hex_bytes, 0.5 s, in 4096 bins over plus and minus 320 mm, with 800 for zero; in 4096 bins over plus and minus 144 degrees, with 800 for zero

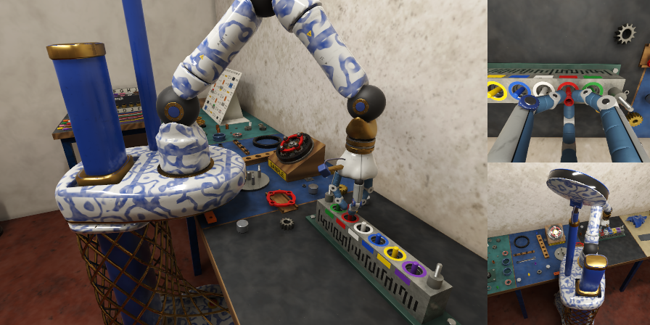R 245 395 595, -1 100 0, 15 0 99, 11, tips 0 -13 146, 12 7 146, -11 7 146. Base. Camera 509, -2 41 91, 100 4 0

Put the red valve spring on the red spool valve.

7FE802832800800800FFF800800800800800800800800800800800800
